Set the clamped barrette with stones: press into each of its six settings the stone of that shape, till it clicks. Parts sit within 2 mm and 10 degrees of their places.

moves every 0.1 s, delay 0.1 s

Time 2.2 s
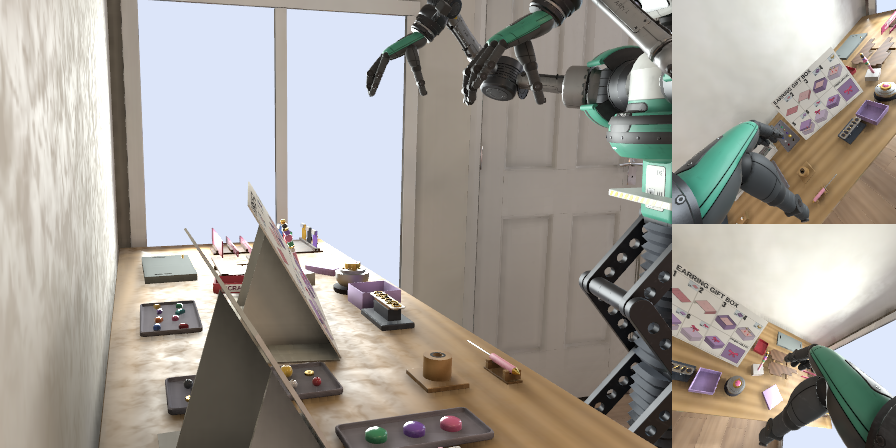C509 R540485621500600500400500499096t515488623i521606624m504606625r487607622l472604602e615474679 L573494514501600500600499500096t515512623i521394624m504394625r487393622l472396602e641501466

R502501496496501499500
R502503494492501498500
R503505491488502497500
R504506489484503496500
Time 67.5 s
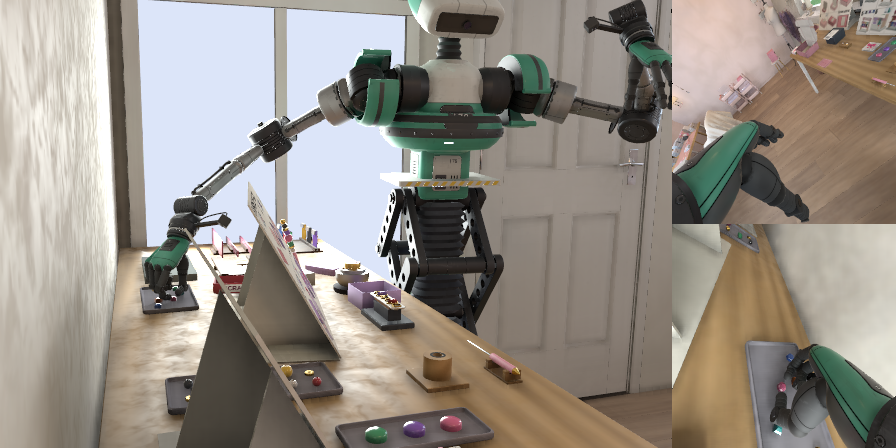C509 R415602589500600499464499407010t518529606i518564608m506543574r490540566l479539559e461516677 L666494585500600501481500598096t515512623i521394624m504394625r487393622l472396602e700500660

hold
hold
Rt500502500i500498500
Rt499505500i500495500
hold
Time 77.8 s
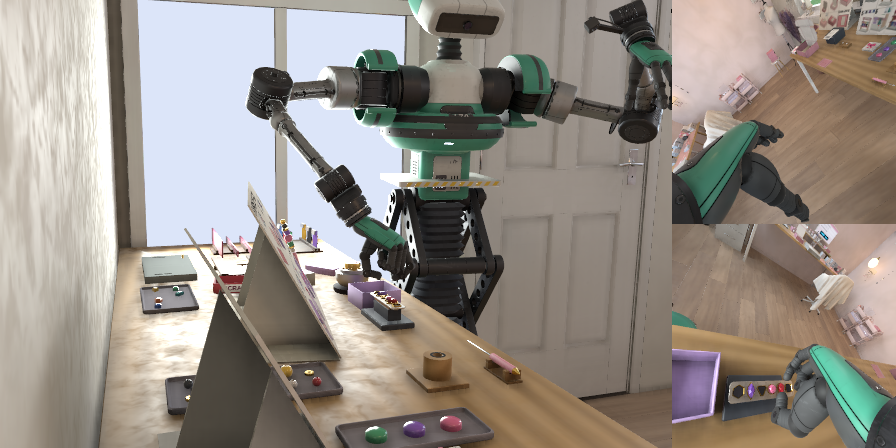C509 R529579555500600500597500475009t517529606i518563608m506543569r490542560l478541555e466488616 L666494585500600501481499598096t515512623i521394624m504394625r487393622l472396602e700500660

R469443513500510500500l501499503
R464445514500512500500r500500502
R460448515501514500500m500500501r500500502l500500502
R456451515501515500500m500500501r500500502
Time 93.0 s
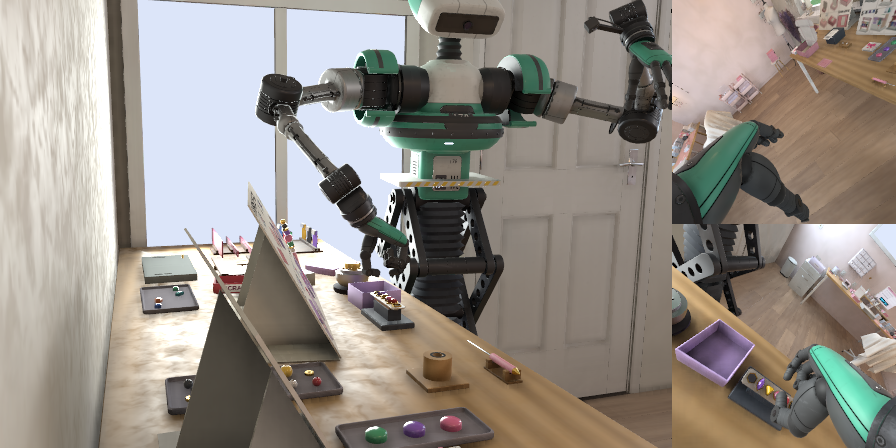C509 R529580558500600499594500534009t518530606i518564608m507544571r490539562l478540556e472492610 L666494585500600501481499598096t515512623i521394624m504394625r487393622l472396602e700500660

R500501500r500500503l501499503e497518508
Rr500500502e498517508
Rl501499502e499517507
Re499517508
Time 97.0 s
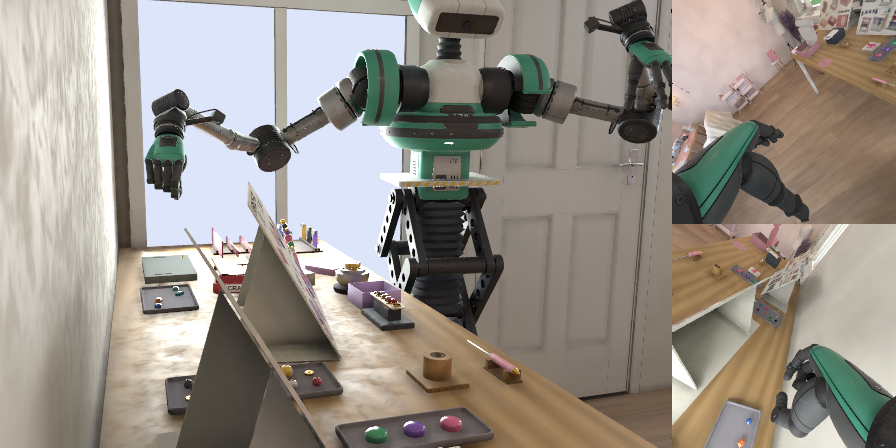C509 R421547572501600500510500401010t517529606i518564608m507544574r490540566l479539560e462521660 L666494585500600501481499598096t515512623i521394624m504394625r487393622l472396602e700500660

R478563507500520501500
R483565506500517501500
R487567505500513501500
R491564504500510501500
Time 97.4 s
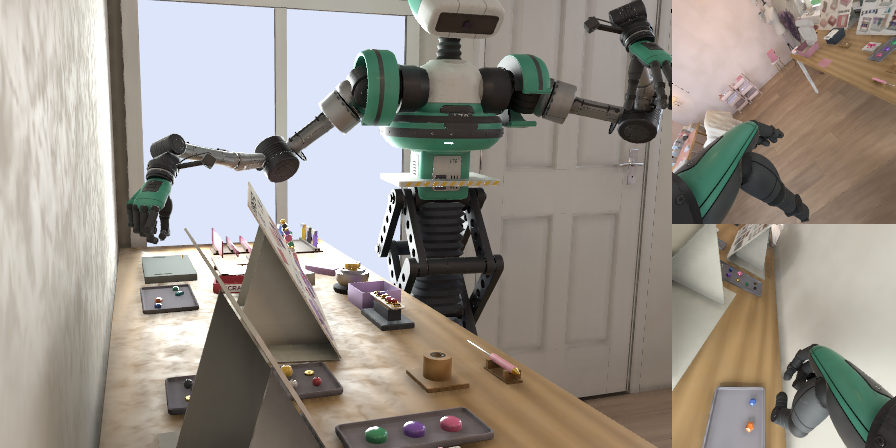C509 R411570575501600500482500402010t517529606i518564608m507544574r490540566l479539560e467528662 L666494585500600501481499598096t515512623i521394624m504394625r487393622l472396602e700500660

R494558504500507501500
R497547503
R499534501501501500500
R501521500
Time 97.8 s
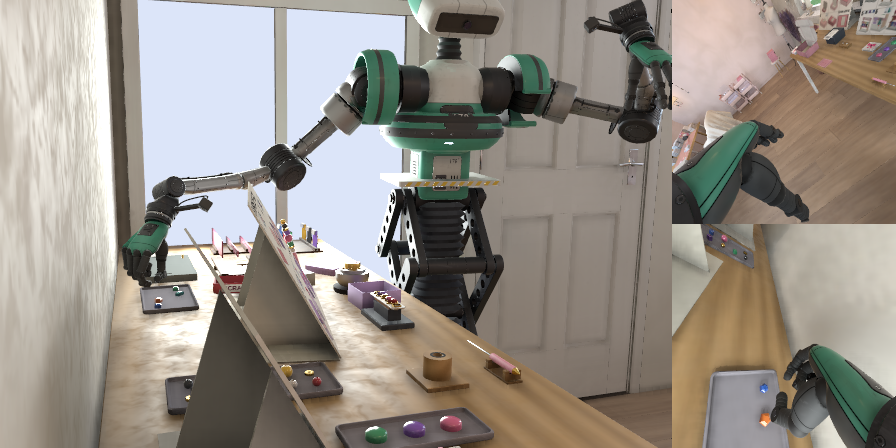C509 R407592576500600500472500404010t517529606i518564608m507544574r490540566l479539560e471532658 L666494585500600501481499598096t515512623i521394624m504394625r487393622l472396602e700500660

R501512500
R501507500
R500503500
hold
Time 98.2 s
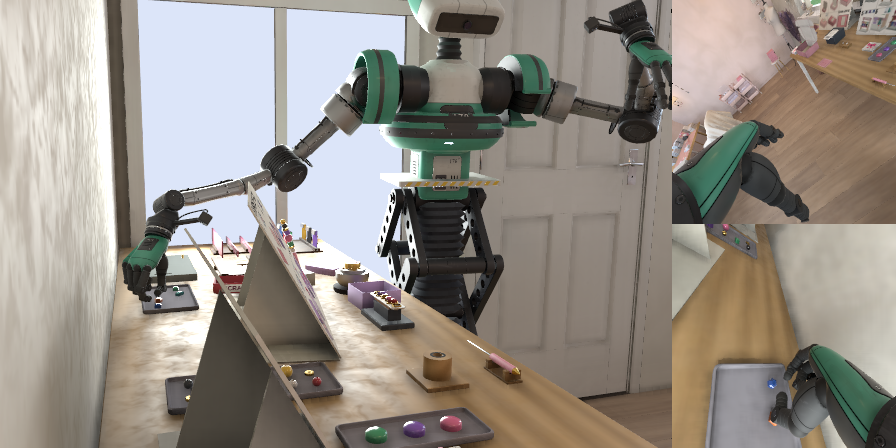C509 R407599576500600500471500404010t517529606i518564608m507544574r490540566l479539560e472533655 L666494585500600501481499598096t515512623i521394624m504394625r487393622l472396602e700500660

hold
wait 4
R504501498499502500500
R508503496499503500500
R508504496499504500500
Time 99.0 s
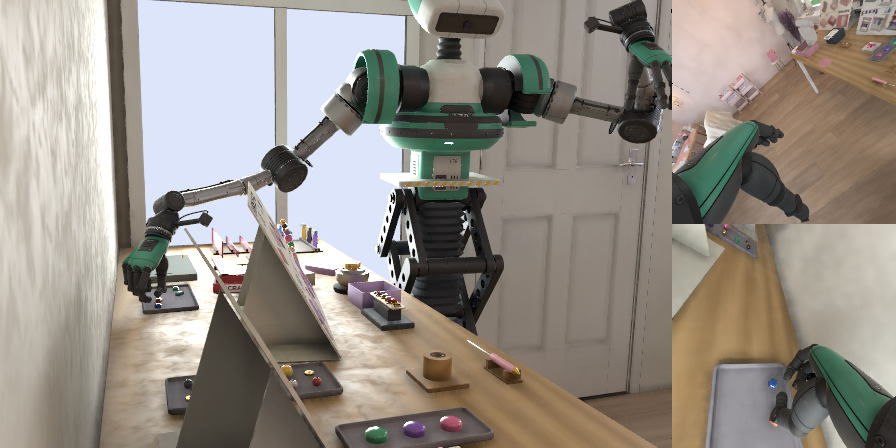C509 R408599576500600500471500404010t517529606i518564608m507544574r490540566l479539560e472533656 L666494585500600501481499598096t515512623i521394624m504394625r487393622l472396602e700500660

R505503496500504500500
R503505498
R501506499
R500505500
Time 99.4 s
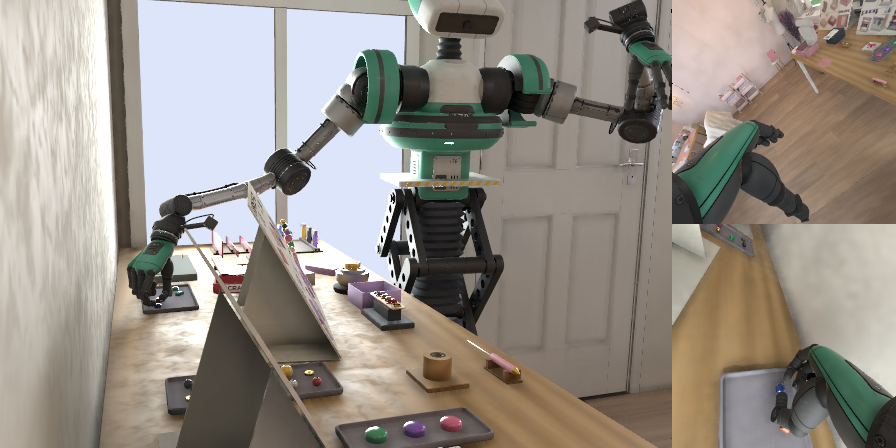C509 R410601574501600500466500406010t517529606i518564608m507544574r490540566l479539560e474535656 L666494585500600501480499598096t515512623i521394624m504394625r487393622l472396602e700500660

R500502500
hold
hold
Rt500505500i501494499
hold
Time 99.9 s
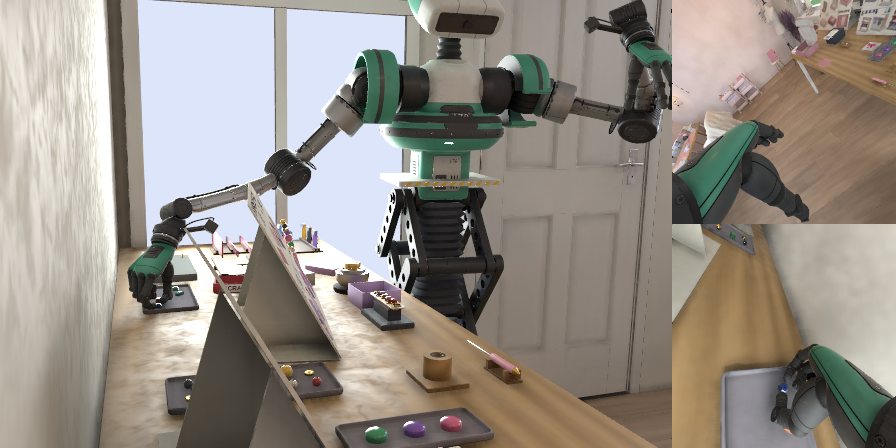C509 R410602574501600499466500406010t517529606i518564608m507544574r490540566l479539560e474535656 L666494585500600501481499598096t515512623i521394624m504394625r487393622l472396602e700500660

Ri500495500
R500500500t500502500i500495500
Rt500498500i500499500
Rt501500499i501497498m500500498r500501498l500500498
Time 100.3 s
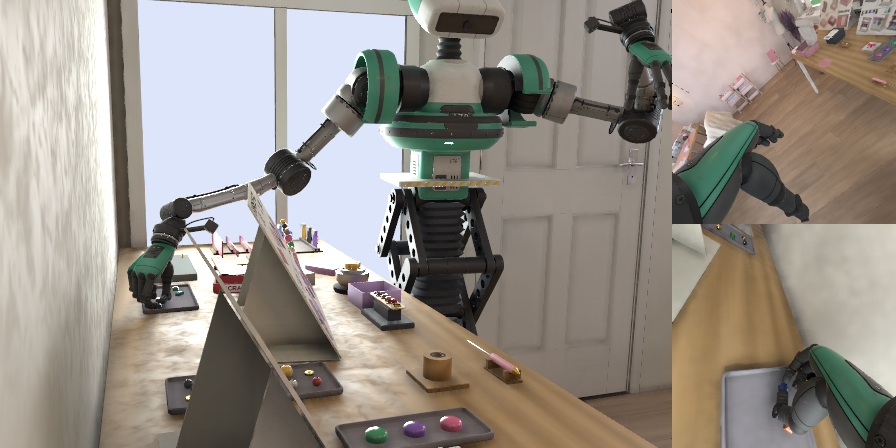C509 R410602574501600499466500406003t517533607i518559608m507544574r490540566l479539560e474535656 L666494585500600501481499598096t515512623i521394624m504394625r487393622l472396602e700500660

Rt501502498m500500497r500500497
Rt500504498i500496498m500500497r500500497l501500497
Rm500500497r500500497
Rm500500497r500500497l501500498
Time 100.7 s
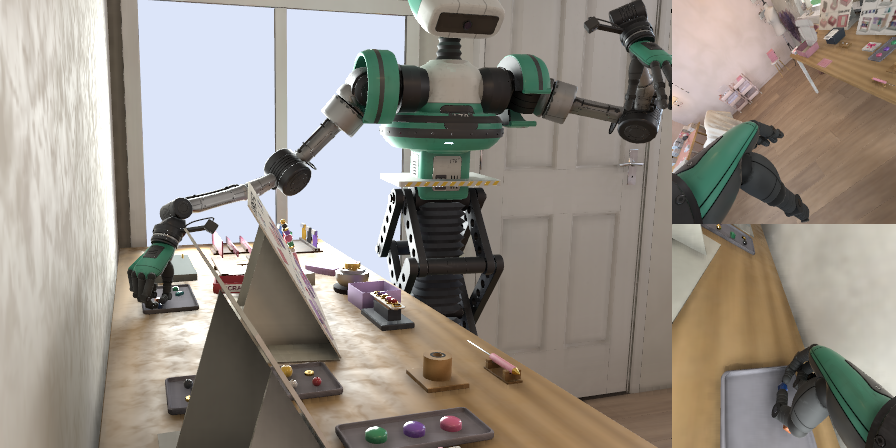C509 R410602574501600499466500406003t518533606i518558608m507544571r490540563l479539557e474535656 L666494585500600501481499598096t515512623i521394624m504394625r487393622l472396602e700500660

Ri501495498m500500497r500500497l500500498
Rm500500497r500500497l500500498
hold
Rm500500497r500501498l500501498
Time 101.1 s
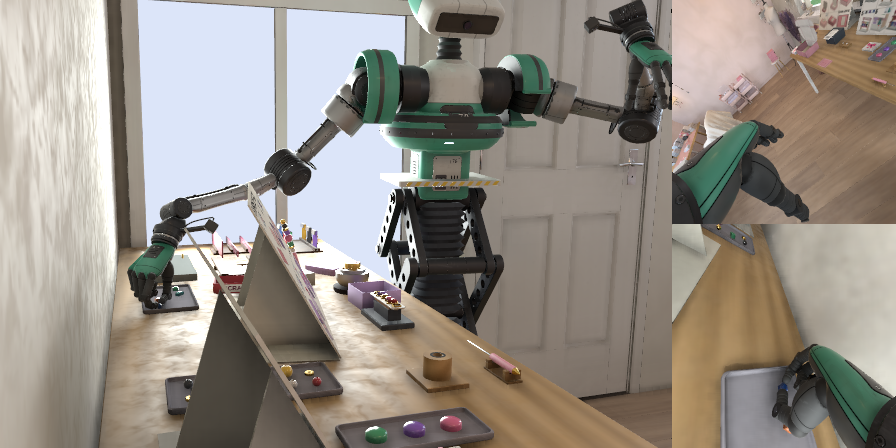C509 R410602574501600499466500406003t518533606i518558608m507544568r490540560l479539555e474535656 L666494585500600501481499598096t515512623i521394624m504394625r487393622l472396602e700500660

hold
R500500500
R500495500m500501499r499501499l500501499
R501488500
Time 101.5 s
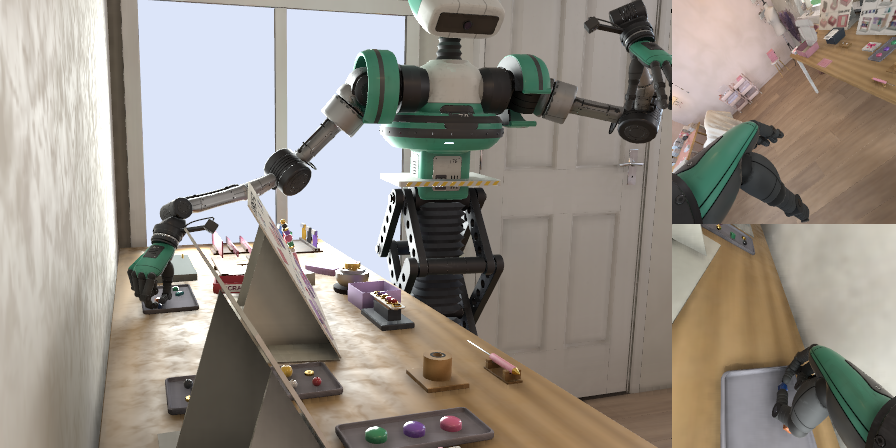C509 R410602574501600499466500406003t518533606i518558608m507544565r491541558l479540553e474535656 L666494585500600501481499598096t515512623i521394624m504394625r487393622l472396602e700500660

R502474499500499501500
R504462498500498501500
R506448497500496500500
R508440496500494499500
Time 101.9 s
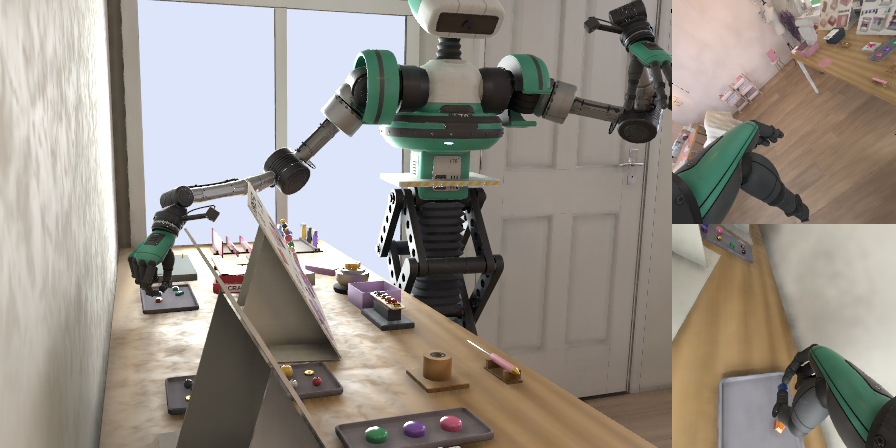C509 R411593574499600500467499406003t518533606i518558608m507545564r490542557l478541552e473535660 L666494585500600501481499598096t515512623i521394624m504394625r487393622l472396602e700500660

R511436495500491499500
R514436495501489500500e485483506
R518436494501487500500e485482503
R521437494500485499500e486482498
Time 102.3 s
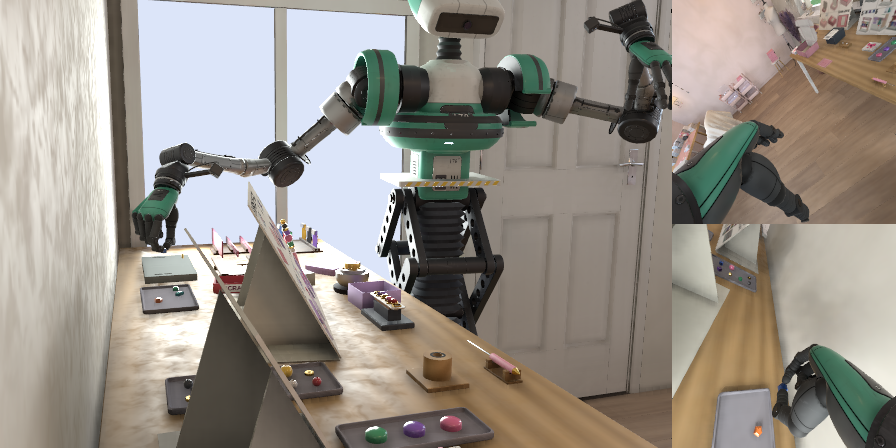C509 R415568573499600500478499403003t518533606i518558608m507545564r490542557l478541552e468530664 L666494585500600501480499598096t515512623i521394624m504394625r487393622l472396602e700500660

R527440493500483499500
R533443493500481499500
R540448492501478499500
R545453492501476499500
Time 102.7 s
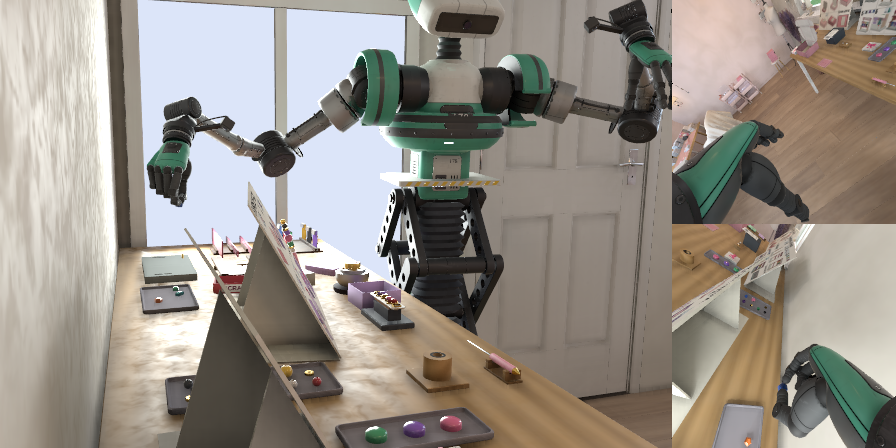C509 R426544570499600499500499400003t518533606i518558608m507545564r490542557l478541552e464523662 L666494585500600501480499598096t515512623i521394624m504394625r487393622l472396602e700500660

R552462491501475499500
R557470492500474499500
R562480492500473499500
R564489493500474499500e497494491
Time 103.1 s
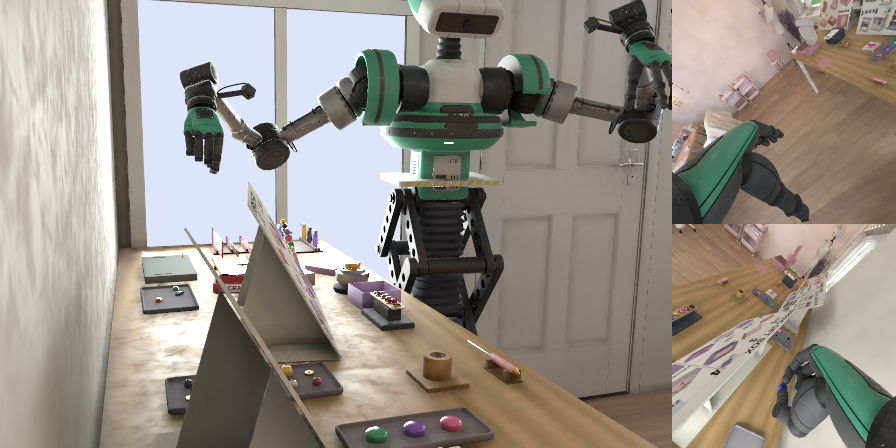C509 R446528567499600500533500406003t518533606i518558608m507545564r490542557l478541552e461519658 L666494585500600501480499598096t515512623i521394624m504394625r487393622l472396602e700500660

R565499493500475499500e497494492
R565508494500475499500
R564516494500476498500
R562522495500478498500
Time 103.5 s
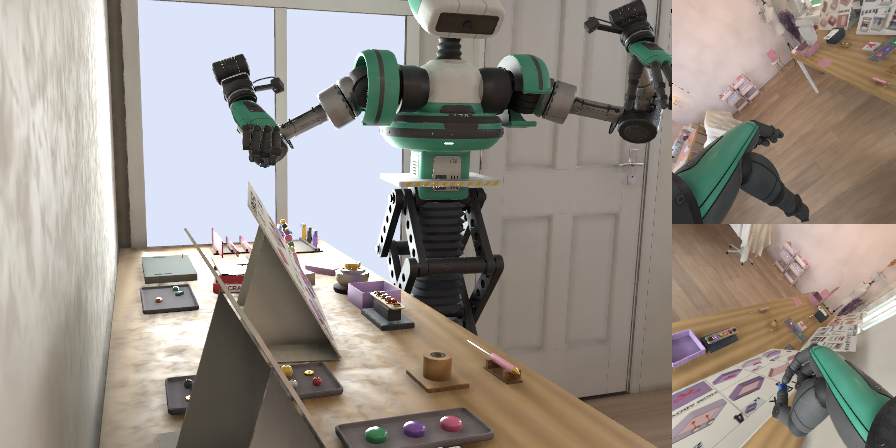C509 R471527564498600500564501423003t518533606i518558608m507545564r490542557l478541552e460517655 L666494585500600501480499598096t515512623i521394624m504394625r487393622l472396602e700500660

R559529496500480498500
R556535496500481499500
R552540496499483499500
R548545497499485499500
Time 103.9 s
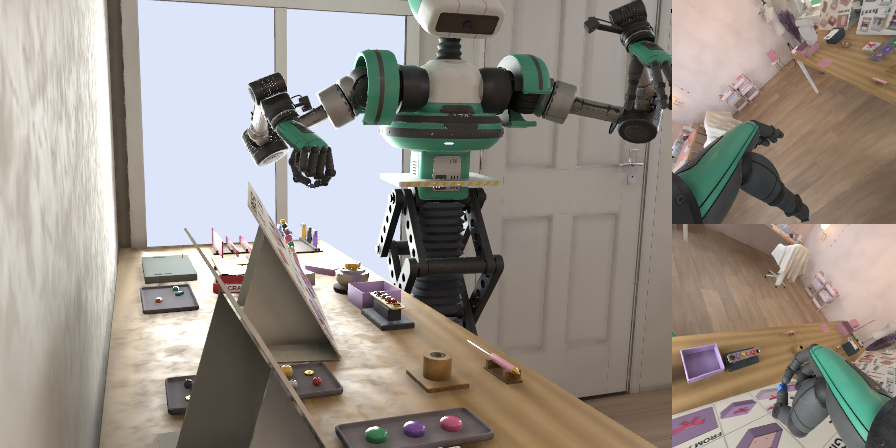C509 R495538563499600501583501444003t518533606i518558608m507545564r490542557l478541552e460517651 L666494585500600501480499598096t515512623i521394624m504394625r487393622l472396602e700500660

R543550498499486499500
R538554498499487499500
R532557498499490499500
R526559498499492499500t499502499i501495497r500501500
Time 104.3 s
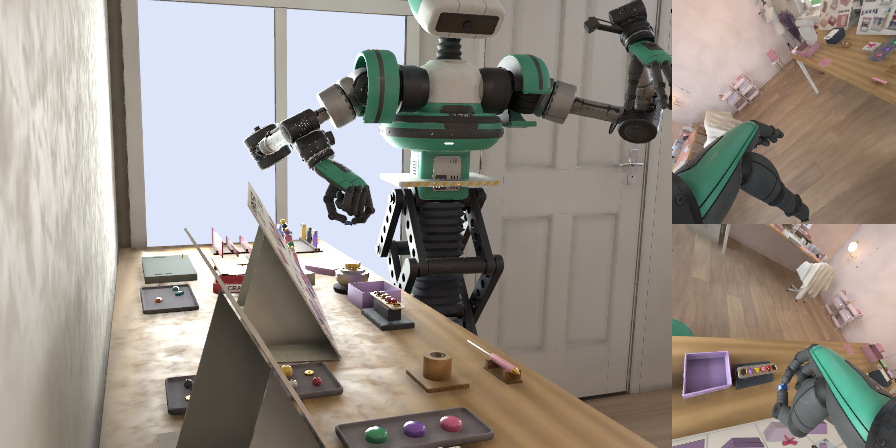C509 R513558562499600500593501462003t518533606i518558608m507545564r490542557l478541552e463520646 L666494585500600501480499598096t515512623i521394624m504394625r487393622l472396602e700500660

R519556498499494499500
R513550499499496499500
R507537500
R503525500
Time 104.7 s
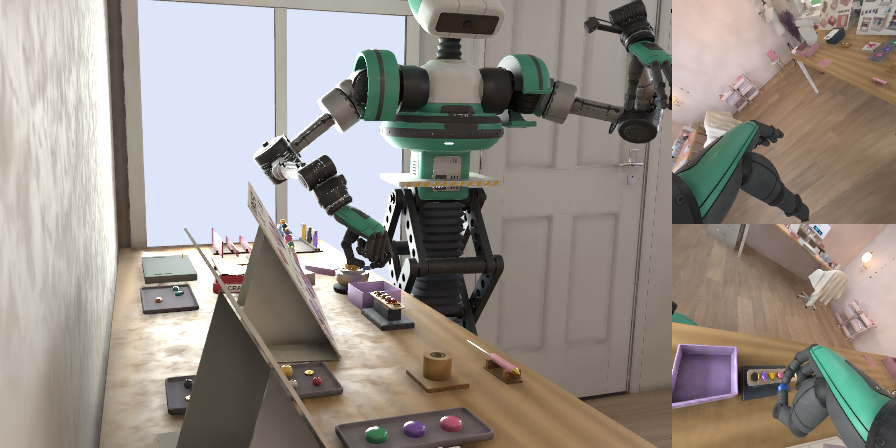C509 R521580561500600500596500471003t517533607i519558608m507545564r490542557l478541552e470528643 L666494585500600501481499598096t515512623i521394624m504394625r487393622l472396602e700500660

R500514500
R500508500500500500500
R500503500
R500501500
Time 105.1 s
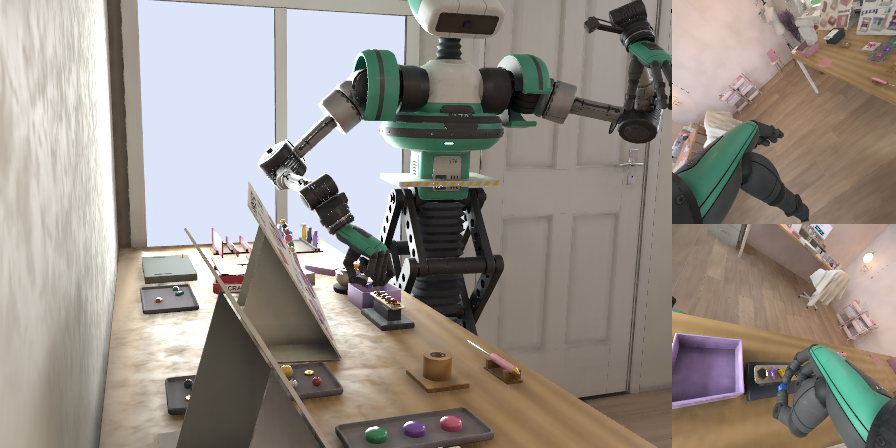C509 R522587561500600500596500471003t517533607i519557608m507545564r490542557l478541552e472531644 L666494585500600501480499598096t515512623i521394624m504394625r487393622l472396602e700500660

hold
R500500500
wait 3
R500500501
R502500503
R503501505
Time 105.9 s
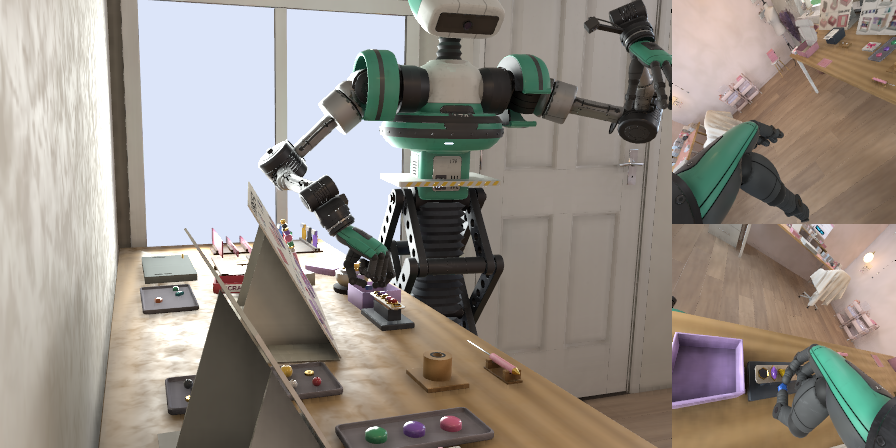C509 R522588561500600500596500471003t517533607i519557608m507545564r490542557l478541552e472531644 L666494585500600501481499598096t515512623i521394624m504394625r487393622l472396602e700500660

R504501505
R504501505
R504500505
R504500505
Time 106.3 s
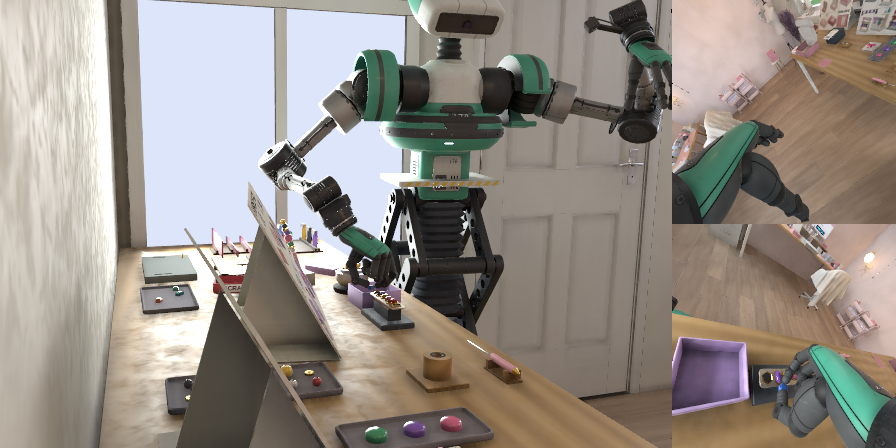C509 R524588563500600500596500471003t517533607i519557608m507545564r490542557l478541552e472531645 L666494585500600501481499598096t515512623i521394624m504394625r487393622l472396602e700500660

R503501505t501503498
R504501505
R504501505
R504501505
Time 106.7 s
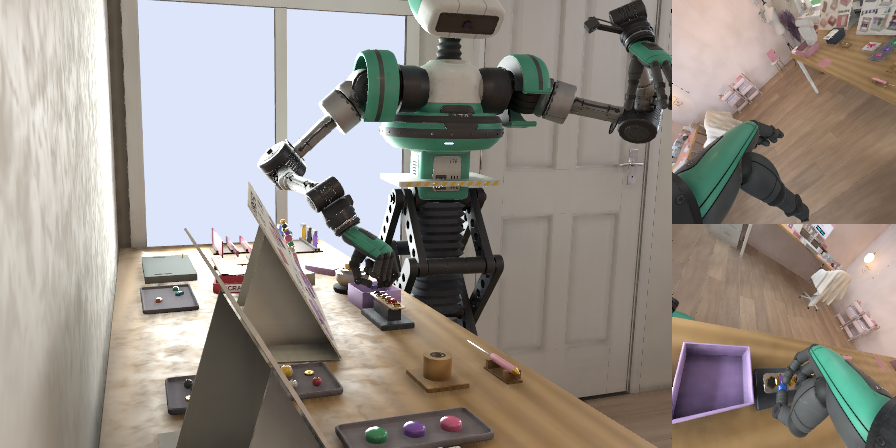C509 R525588565500600500596500471003t518533607i519557608m507545564r490542557l478541552e471531646 L666494585500600501481499598096t515512623i521394624m504394625r487393622l472396602e700500660

R503501505
R503501505
R503502504
R503503504
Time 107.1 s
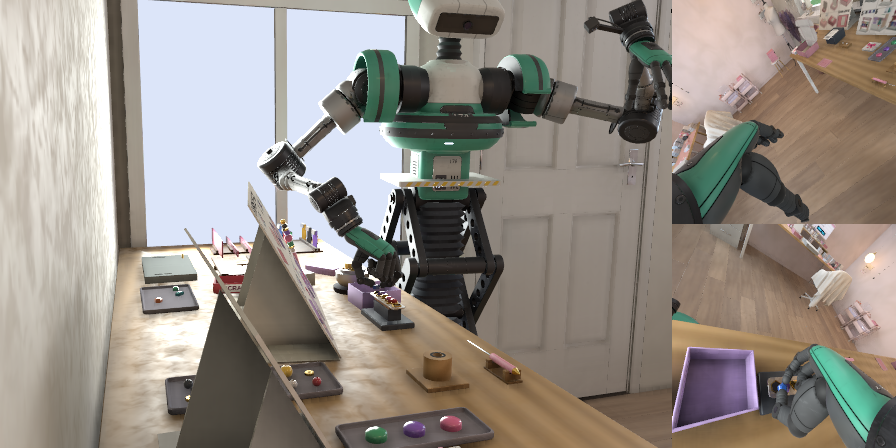C509 R527589567500600500596500471003t518533607i519557608m507545564r490542557l478541552e471531648 L666494585500600501481499598096t515512623i521394624m504394625r487393622l472396602e700500660

R503503503
R502503502
R501503501
R500503500
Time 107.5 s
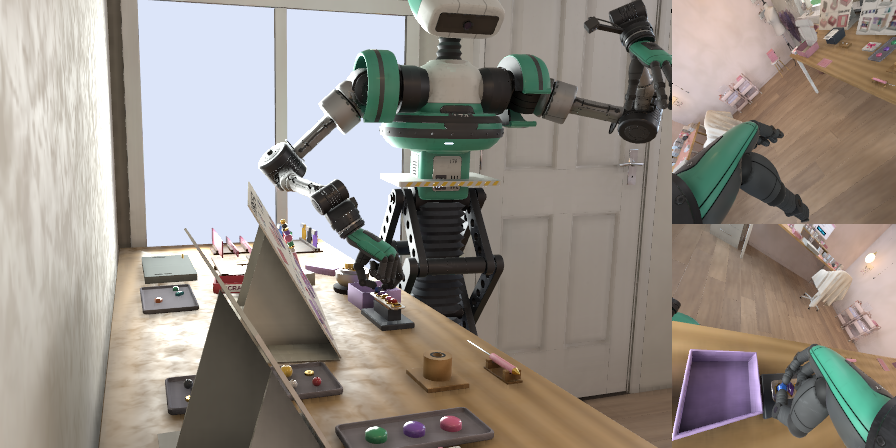C509 R528590568500600500596500471003t518533607i519557608m507545564r490542557l478541552e471531648 L666494585500600501481499598096t515512623i521394624m504394625r487393622l472396602e700500660

R500503500
R500503500
R500503500
R500503500
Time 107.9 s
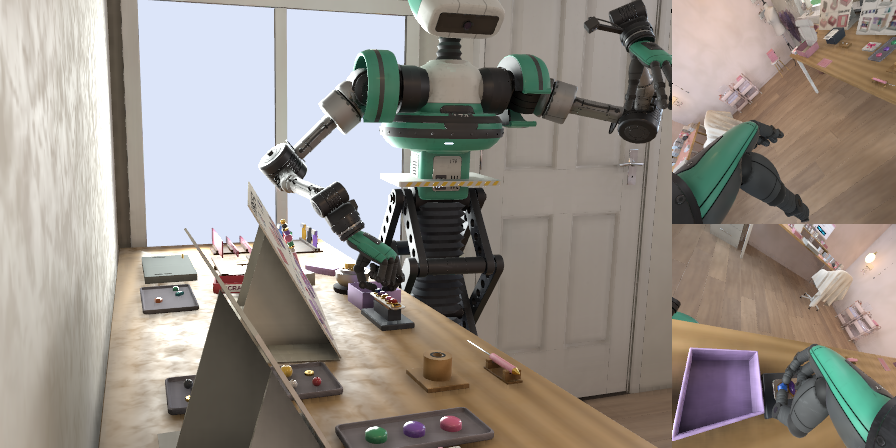C509 R528591568500600500596500471003t518533607i519557607m507545564r490542557l478541552e472532648 L666494585500600501481499598096t515512623i521394624m504394625r487393622l472396602e700500660

R500504500
R500505500
R500505501
hold
hold
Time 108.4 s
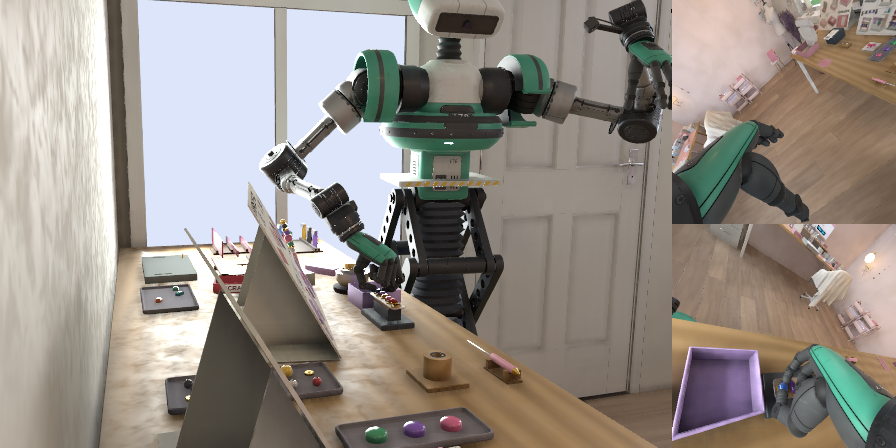C509 R528592568500600500596500471003t518533606i519558607m507545564r490542557l478541552e472532648 L666494585500600501481500598096t515512623i521394624m504394625r487393622l472396602e700500660

R500500499500500500500
hold
hold
Rt498503498i500496499
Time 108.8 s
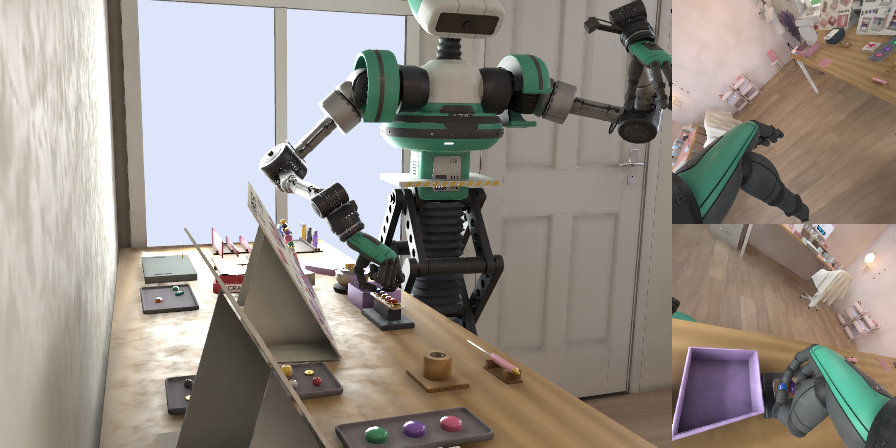C509 R528592568500600500596500471003t518533607i519558607m507545564r490542557l478541552e472532648 L666494585500600501480499598096t515512623i521394624m504394625r487393622l472396602e700500660

hold
R500500500
hold
hold
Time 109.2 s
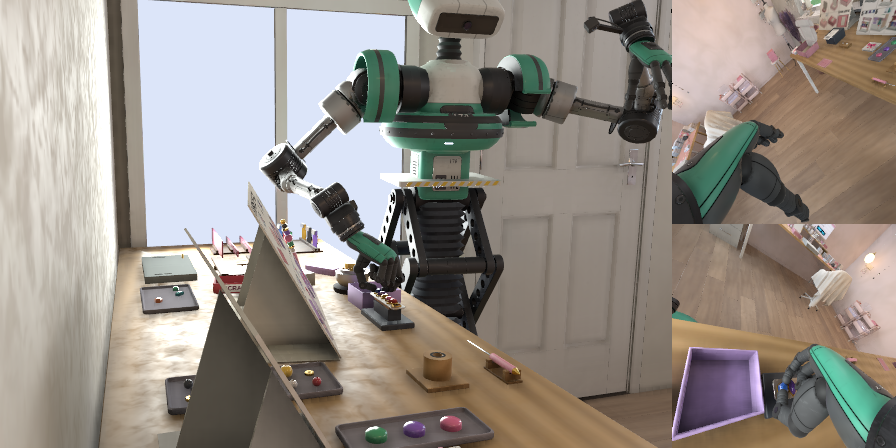C509 R528592568500600500596499471003t517533607i518558608m507545564r490542557l478541552e472532648 L666494585500600501480500598096t515512623i521394624m504394625r487393622l472396602e700500660

hold
Rt500502499i501497499
Rt500501500i500499500
Rt500499500i500501500
Rt500498500i500502500
Rt500497501i500503500
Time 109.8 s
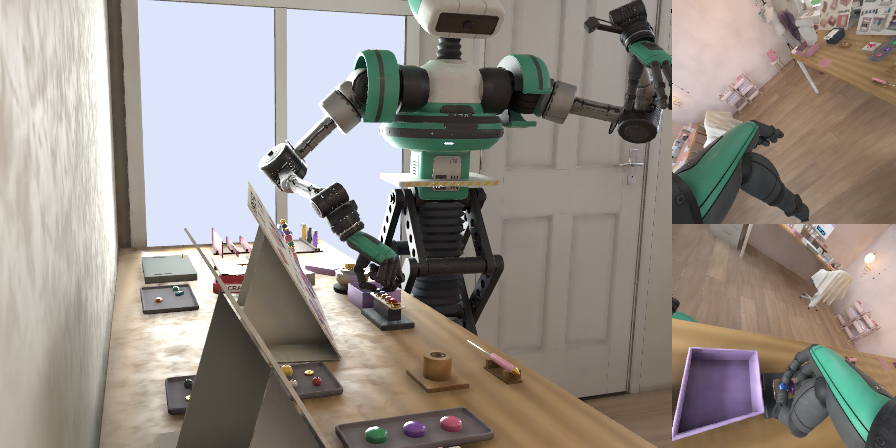C509 R528592568500600500596500471003t517533607i518558608m507545564r490542557l478541552e472532648 L666494585500600501481499598096t515512623i521394624m504394625r487393622l472396602e700500660

Rt500496501i499503500
Rt500496501i499503500
Rt500496500
Rt500500499i500503500m500499504r500500502l500499502
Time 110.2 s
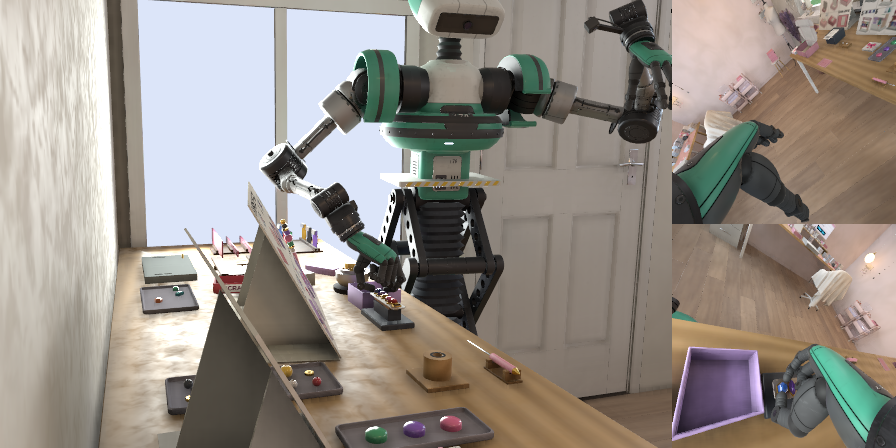C509 R528592568500600500596500471009t517529607i518562608m507545564r490542557l478541552e472532648 L666494585500600501480499598096t515512623i521394624m504394625r487393622l472396602e700500660

Rt500502499m500500506r500500504l501497503
R500500500m499500506r500500504l500499505
R500502501m499500505r500500503l500500504
Rm500499504r500500502
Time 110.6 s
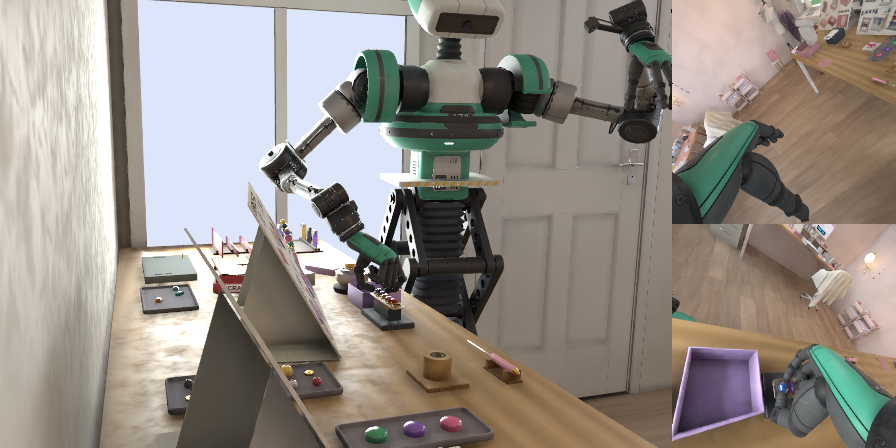C509 R528592568500600500596500471010t517530606i518564608m507544570r490542561l479539555e472532648 L666494585500600501481499598096t515512623i521394624m504394625r487393622l472396602e700500660

R500498501r500500502l501500502
R498494497i500499500
R493491489m500500501r500499501
R488491482r500499501l500500501
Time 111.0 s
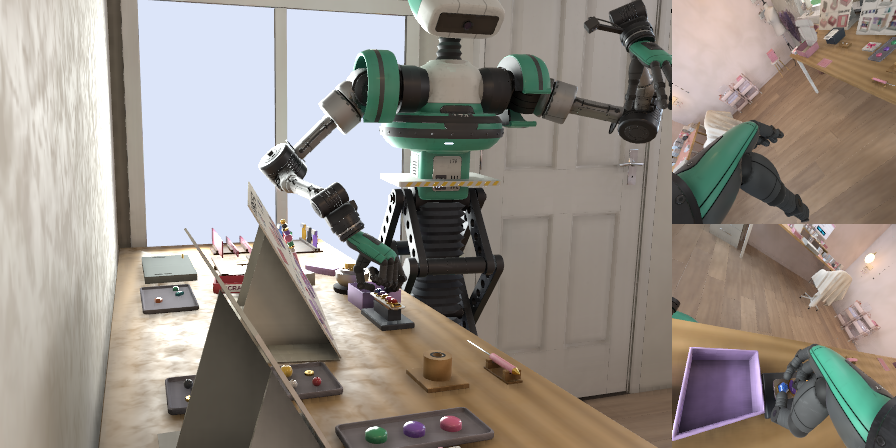C509 R528591568500600500596500471009t517530606i518564608m507543573r490542564l479539559e472532648 L666494585500600501481499598096t515512623i521394624m504394625r487393622l472396602e700500660

R486493479
R488497482r500499501
R494499490
Rr500499501
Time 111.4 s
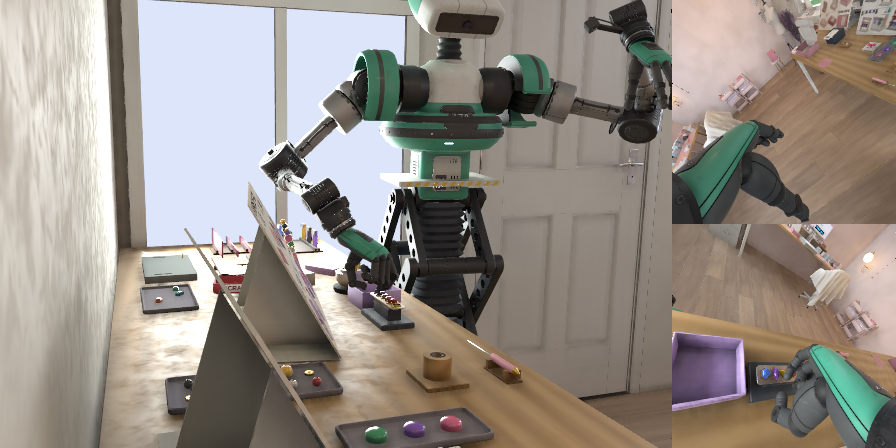C509 R522589560500600500596499471009t517530606i518564608m506543574r490541565l478539559e472531643 L666494585500600501481499598096t515512623i521394624m504394625r487393622l472396602e700500660

hold
hold
hold
Rt500501500i500498500
